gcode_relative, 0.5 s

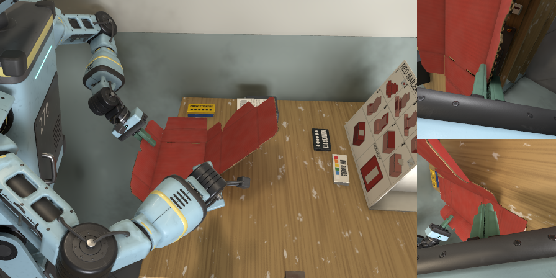R 480 -96 111, 11 70 -70, 25 -70 -67, 0. L 307 238 30, 64 -7 -76, -75 10 -65, 3. Base. Camera 412 -1010 917, 6 82 -58, 100 -8 -1

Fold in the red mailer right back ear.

T1 G91 G1 X0.0 Y0.0 Z0.0 A0.0 B0.0 C0.0 S5.0
T2 G91 G1 X10.7 Y-3.4 Z5.2 A3.0 B19.3 C0.0 S0.0
